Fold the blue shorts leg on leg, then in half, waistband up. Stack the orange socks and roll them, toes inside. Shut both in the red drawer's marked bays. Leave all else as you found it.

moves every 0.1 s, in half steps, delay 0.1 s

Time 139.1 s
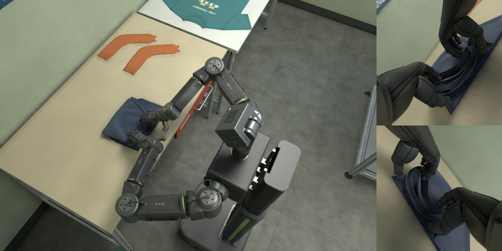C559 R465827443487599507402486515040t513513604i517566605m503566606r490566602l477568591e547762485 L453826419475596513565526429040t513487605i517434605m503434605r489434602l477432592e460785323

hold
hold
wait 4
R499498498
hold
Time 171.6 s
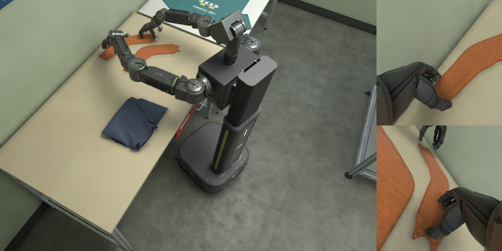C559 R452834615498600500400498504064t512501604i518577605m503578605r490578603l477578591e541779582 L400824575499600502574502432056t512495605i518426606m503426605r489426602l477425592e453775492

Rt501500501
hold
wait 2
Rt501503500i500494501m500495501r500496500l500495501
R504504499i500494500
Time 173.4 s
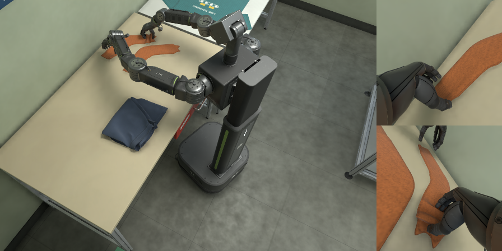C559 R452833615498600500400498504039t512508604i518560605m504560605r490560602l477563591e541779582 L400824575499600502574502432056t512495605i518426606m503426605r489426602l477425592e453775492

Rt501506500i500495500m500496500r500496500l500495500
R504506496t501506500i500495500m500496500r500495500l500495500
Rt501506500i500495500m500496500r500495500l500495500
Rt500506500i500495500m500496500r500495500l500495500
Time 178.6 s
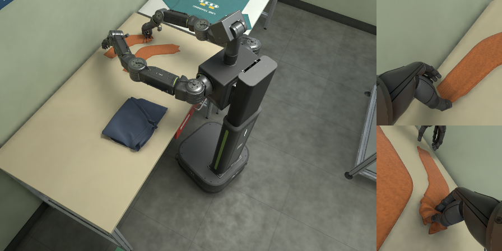C559 R450833615497600500400497504000t513529605i518540605m502541606r490539603l477540592e536781576 L400824575499600502574502432056t512495605i518426606m503426605r489426602l477425592e453775492

Rt505537481 L506508514
L506516523500496500500
L505520524500494503500
L505526521
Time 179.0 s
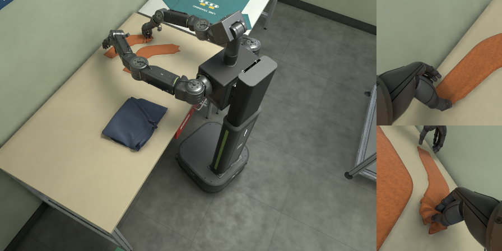C559 R450833615497600500400497504000t513529605i518541605m502541606r490539603l477540592e537781576 L401826578499600502575502433056t512495605i518426606m503426605r489426602l477425592e455776495

Rt505537480 L505528515500496503500
L503528508
L503524506
hold
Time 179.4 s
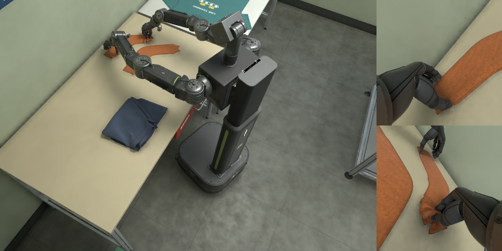C559 R450833615497600500400497504000t513529605i518541605m502541606r490539603l477540592e536781576 L401831581498600502576503435056t512495605i518426606m503426605r489426602l477425592e458779500

hold
hold
L503500497
Re506502506
hold
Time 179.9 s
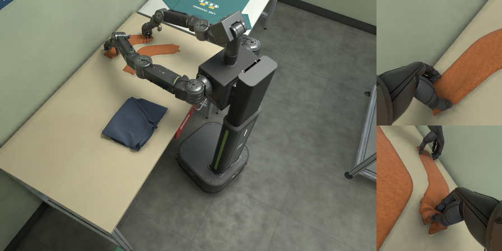C559 R450833615497600500400497504000t513529605i518541605m502541606r490539603l477540592e536781576 L401833581497600502576503435056t512495605i518426606m503426605r489426602l477425592e459780502

hold
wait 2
L504500499
L504504499
L504506499
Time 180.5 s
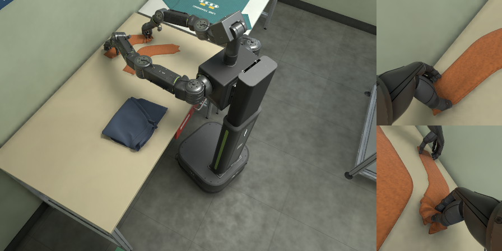C559 R450833615497600500400497504000t513529605i518541605m502541606r490539603l477540592e537781577 L401833581497600502576503435056t512495605i518426606m503426605r489426602l477425592e459780501

L504506499
L503506500
L501506499
L501508499
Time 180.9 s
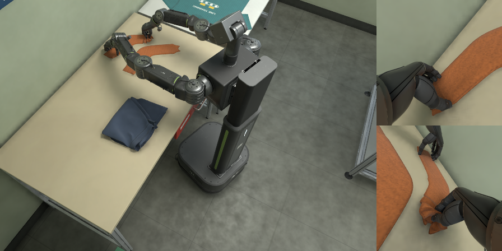C559 R450833615497600500400497504000t513529605i518541605m502541606r490539603l477540592e536781576 L401834581497600502576503435056t512495605i518426606m503426605r489426602l477425592e459781502

Lt501500500
L504506499
hold
hold
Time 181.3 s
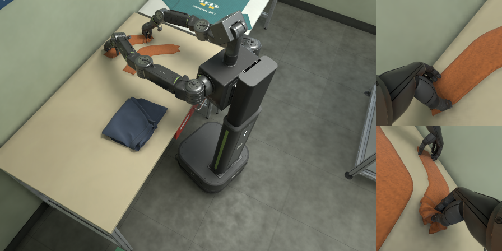C559 R451833615497600500400497504000t513529605i518541605m502541606r490539603l477540592e536781576 L401834581498600502576503435056t512495604i518426606m503426605r489426602l477425592e460781502

Lt501500500
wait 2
Lt501495500i500504499m500505500r500505500l500505500
hold
L501506499i500505500m500505500r500505500l500504500
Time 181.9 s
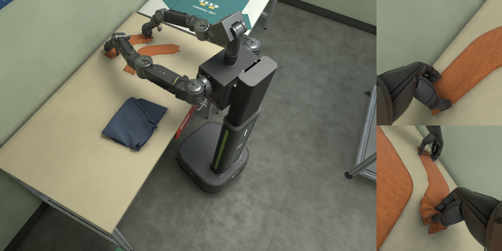C559 R451833615497600500400497504000t513529605i518541605m502541606r490539603l477540592e536781576 L401834581498600501576503435053t512494604i518428605m503428605r489428602l477428592e460781502

Lt501494500i500506500m500505500r500505500l500504500
Lm500505500r500505500l500505500
Lt500494500i500505500m500505500r500505500
L503506500t500494500i500505500m500505500r500505500l500504500
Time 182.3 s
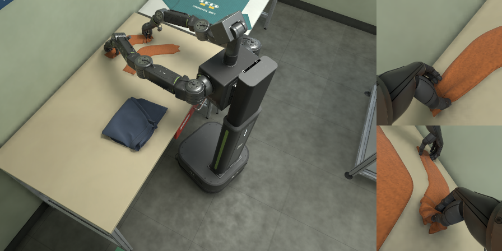C559 R451833615497600500400497504000t513529605i518541605m502541606r490539603l477540592e536781576 L401834581498600501576503435044t512491604i518434605m503434605r489434602l477434592e460781502

Lm500504500r500505500l500505500
Lt500495500i500504500m500504500r500505500
Lt501495500i500504500m500504500r500505500l500504500
Lt501495500i500504500m500504500r500505500l500505500
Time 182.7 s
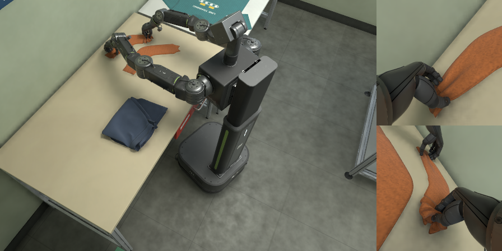C559 R451833615497600500400497504000t513529605i518541605m502541606r490539603l477540592e536781576 L401834581498600502576503435036t512488604i518439605m503439605r489441602l477439592e460781502

Lt501495500i500504500m500504500r500505500l500505500
Lt500495500i500504500m500504500r500505500l500505500
Lt500495500i500504500m500504500r500505500l500505500
Lt500495500i500504500m500504500r500505500l500505500
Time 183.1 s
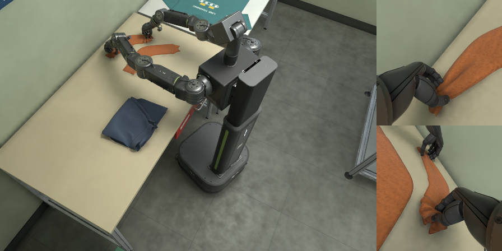C559 R451833615497600500400497504000t513529605i518541605m502541606r490539603l477540592e536781576 L401834581498600502576503435028t512484604i518444605m503444605r489447602l477445592e460781502

Lt500495500i500504500m500504500r500505500l500505500
Lt500495500i500504500m500504500r500505500l500505500
Lt500495500i500504500m500504500r500506500l500505500
Lt501495500i500504500m500504500r500506500l500506500
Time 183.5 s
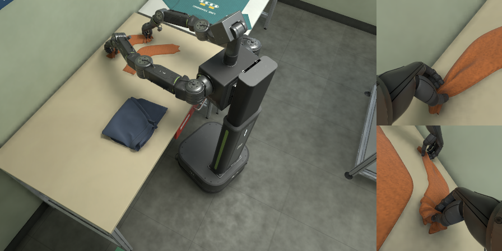C559 R451833615497600500400497504000t513529605i518541605m502541606r490539603l477540592e536781576 L401834581498600502576503435019t512481604i518448605m503449605r489453602l477451592e460781502

Lt501494500i500505500m500504500r500506500l500506500
Lt501494500i500505500m500504500r500506500l500506500
Lt500494500i500505500m500504500l501505500
Lt500494500i500505500m500504500
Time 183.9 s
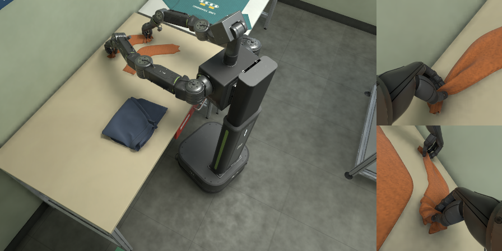C559 R451833615497600500400497504000t513529605i518541605m502541606r490539603l477540592e536781576 L401834581497600502576503435009t513476605i518453605m503454605r489460603l476458592e460781502

Lt500494500i500505500m500504501
Lt500493500i500506499m500505500
Li500506498m500505500
L503506497t501488497i499505498m500503499
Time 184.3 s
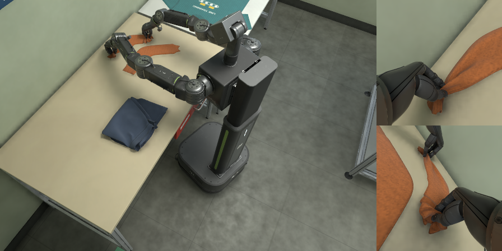C559 R451833615497600500400497504000t513529605i518541605m502541606r490539603l477540592e536781576 L401834581497600502576503435004t513474606i518457606m503458606r489461603l477460592e460781502

Lt502475491i498512495m501507497
Lt504464482i497519491m501510494
Lt505462480i498521490m501511494
hold
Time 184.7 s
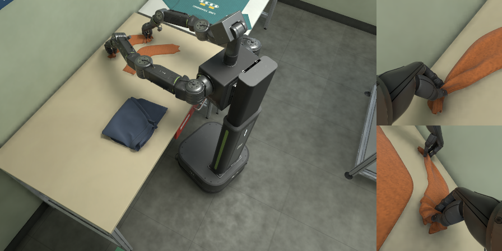C559 R451833615497600500400497504000t513529605i518541605m502541606r490539603l477540592e536781576 L401834581497600502576503435001t513472606i518458605m505458606r489461603l477460592e460781502

hold
Li498520490
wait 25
R504502496e512496514 L504500499
R504496496e517492522 L504492499
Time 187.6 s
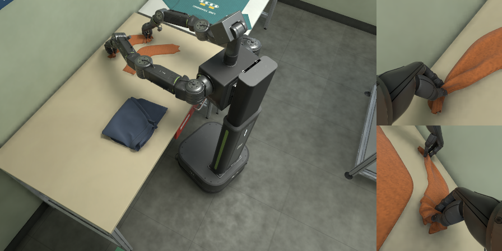C559 R451833615497600500400497504000t513529605i518541605m502541606r490539603l477540592e536781576 L401834581497600502576503435001t513472605i518458605m505458606r489461603l477460592e460781502

R507482496e525484532 L506480497
R510466493 L508464494
R514444491 L513444490501498499500
R518432487500498503500 L520432485
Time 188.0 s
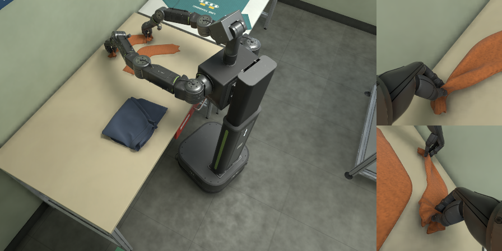C559 R451830615498600500400498504000t513529605i518541605m502541606r490539603l477540592e540778581 L401830581497600502576503435001t513472605i518458605m505458606r489461603l477460592e458779500

R524434484500496503500 L524434481500498500500
R528446483 L528446477500498500500
R534462477499496501500 L533462471501496501500
R541474472499496501500 L540476464501494501500
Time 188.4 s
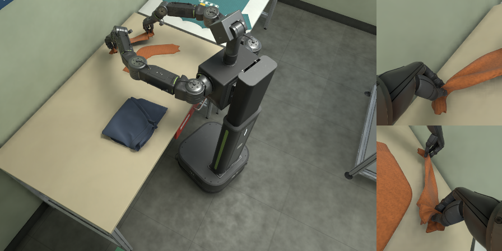C559 R454820613496600501400496503000t513529605i518541605m502541606r490539603l477540592e548770589 L405820578497600502577503436001t513472605i518458605m505458606r489462603l477460592e454773493

R547484465499494499500e552468533 L547484457
R552488461499494499500e551466530 L554490450500496500500e482484438
R554492458499494499500e550468526 L558492448500496500500
R556494457499494499500e550472523 L558494448500494500500
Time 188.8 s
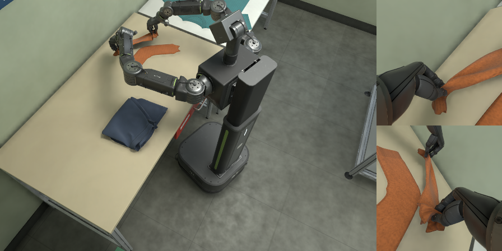C559 R461817607496600501400496500000t513529605i518541605m502541606r490539603l477540592e558763596 L413817571496600503579505439001t513472605i518458605m505458606r489462603l477460592e449770482

R554500458499494499500e546476519 L556498448500494500500
R553502459499494499500e541476515 L553502451499494499500
R549508461499494499500 L551508452499494499500
R547510462499494499500 L550512454499494499500
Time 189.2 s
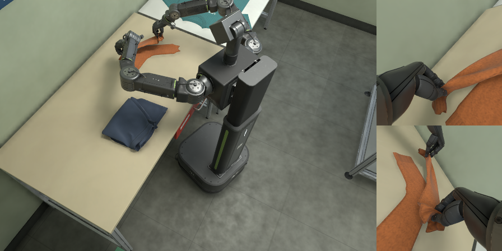C559 R470817599496600500400496496000t513529605i518541605m502541606r490539603l477540592e567757600 L422816562495600503581506442001t513472605i518458605m505458606r489462603l477460592e447768471

R543512467499494499500 L546514458
R538512470500494500500 L538514464499496499500
R528510477 L529512475499496499500
R520508485 L519508483
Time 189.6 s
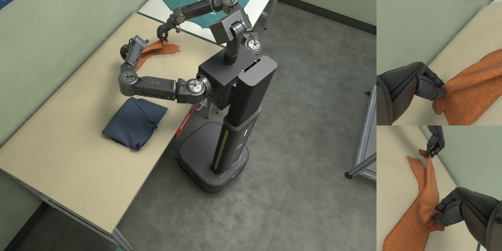C559 R477819594496600500400496493000t513529605i518541605m502541606r490539603l477540592e573755601 L429819555495600503583506444001t513472605i518458605m505458606r489462603l477460592e446769465

R511504491 L513504490
hold
hold
hold
hold
